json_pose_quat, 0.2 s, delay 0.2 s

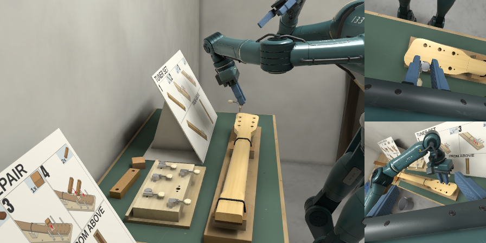R 366 -75 394, 56 66 -50, 51 -75 -43, 110. L 449 36 135, -46 1 -89, 2 100 0, 22. Base. Camera 418 1306 533, 17 -92 -35, -98 -18 -1
{"right": {"position": [0.366, -0.075, 0.394], "rotation": [0.321, -0.852, -0.152, -0.386], "gripper": 0.110}, "left": {"position": [0.449, 0.036, 0.135], "rotation": [0.235, -0.009, -0.972, -0.003], "gripper": 0.022}, "base": [0.000, 0.000, 0.000]}

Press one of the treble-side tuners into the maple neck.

{"left": {"position": [0.448, 0.034, 0.131], "rotation": [0.236, -0.015, -0.972, -0.005], "gripper": 0.020}}
